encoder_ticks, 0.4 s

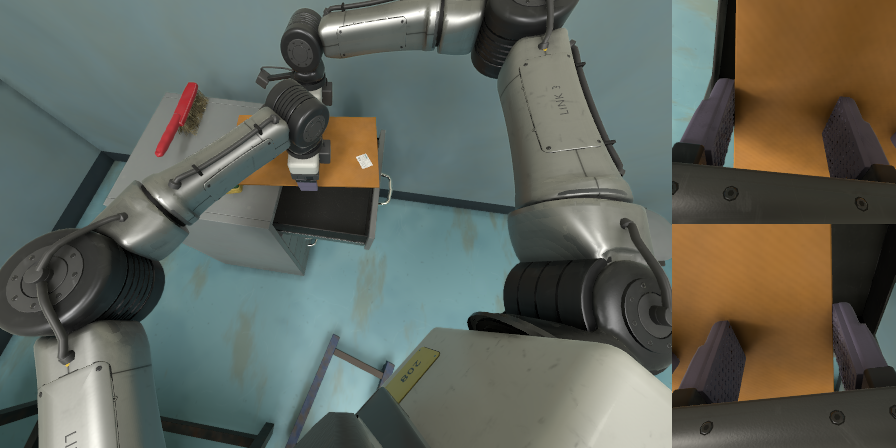R joints 103 46 -112 90 105 -78 -7, 565 -288 893, -7 6 -100, 73 -68 -9, 65. L joints 90 -10 -92 76 87 -84 134, 465 -196 892, 6 -6 -100, 73 -68 9, 65. Torso joints 222. Base. Camera 201 -37 1345, 27 -24 -93, -67 -74 0
3219,2573,773,3069,3238,1160,1967,65,3069,1932,998,2916,3036,1089,3568,65,222,0,0,2048

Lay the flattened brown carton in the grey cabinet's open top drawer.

3217,2572,775,3072,3248,1156,1966,64,3070,1931,999,2909,3030,1097,3566,64,222,6,5,1958
